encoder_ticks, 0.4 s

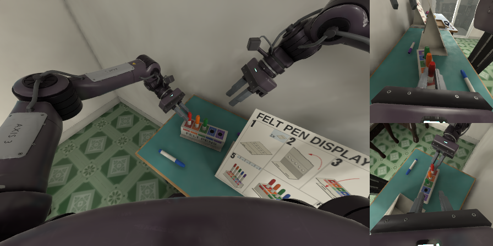R joints 136 64 -119 112 -66 43 61, 448 -186 230, 2 54 -84, 100 -4 0, 38. L joints 90 17 -104 62 -66 71 13, 471 -37 109, -60 -67 -43, -74 67 0, 16. Torso joints 583. Base. Camera 129 -6 534, 58 -3 -81, -6 -100 0
3599,2777,694,3325,1303,2532,2742,38,3076,2237,870,2756,1293,2851,2193,16,583,0,0,2048

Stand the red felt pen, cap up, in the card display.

3599,2777,694,3325,1303,2532,2742,38,3075,2236,867,2753,1294,2852,2191,31,583,0,0,2048
